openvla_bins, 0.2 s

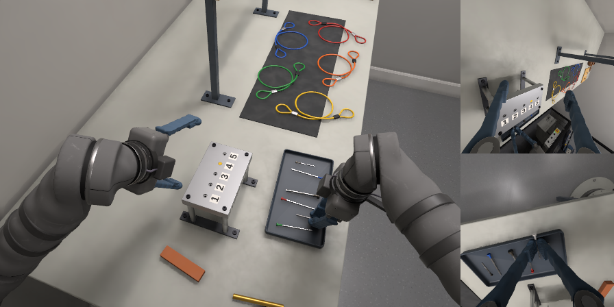R 195 147 674, -13 55 83, -37 75 -55, 2. L -96 -2 613, 31 -9 95, 30 -93 -19, 124. Camera 650, 0 -59 -80

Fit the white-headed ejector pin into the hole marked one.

128 123 122 129 127 126 0 128 128 128 128 128 128 255
